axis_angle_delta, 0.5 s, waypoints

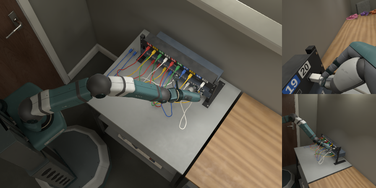R 770 -383 1008, 83 16 -53, 19 -98 1, 0, tips 15 37 124, 16 53 126, 6 44 66. Base. Camera 129 -672 2480, 25 30 -92, 75 -66 -1

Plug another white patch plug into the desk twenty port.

position: 0.4 0.5 0.0; rotation: 0.34 -0.11 0.93 0.2; thumb: 0.2 1.5 -0.5; index: 0.3 -1.7 -0.6; middle: 0.0 0.1 -0.4
base: 0.0 0.0 0.0
